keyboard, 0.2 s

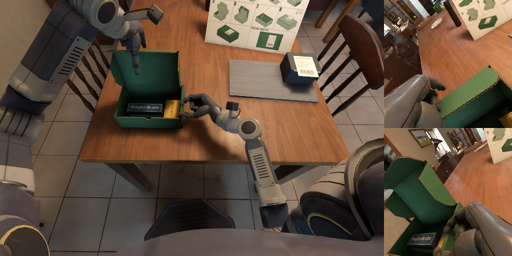R -31 503 367, -96 29 0, 0 -2 100, 17, tips 21 22 124, 19 65 124, 6 44 72, -10 41 64, -21 40 58. L -155 362 456, 0 100 0, -3 0 -100, 72, tips 15 12 123, 15 -106 124, 7 -44 74, -10 -40 66, -21 -39 60. Base. Head -9 60. Camera 1338, 0 87 50, 100 0 0

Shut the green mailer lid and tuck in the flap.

R> z9 L> f1 middle -1 0 1
